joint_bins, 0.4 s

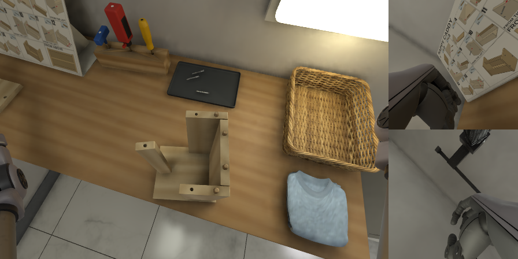R joints 86 29 120 6 -57 0, 366 -413 1519, 86 -34 38, -32 22 92, 8, tips 15 30 108, 22 62 110, 5 43 74, -11 40 66, -27 38 59. L joints 50 42 52 29 -35 -22, 675 735 880, 46 43 -77, -84 -8 -54, 0, tips 21 -44 81, 20 -47 124, 5 -43 75, -11 -40 66, -27 -38 60. Torso joints 226. Base. Head 0 66. Camera 220 0 1316, 41 0 -91, 0 -100 0

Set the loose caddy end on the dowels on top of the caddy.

128 128 128 128 128 128 21 128 128 128 128 128 128 128 128 128 128 128 128 128 128 128 124 126 117 134 141 120 0 128 128 128 128 128 128 128 128 128 128 128 128 128 128 128 128 128 128 128 128 128
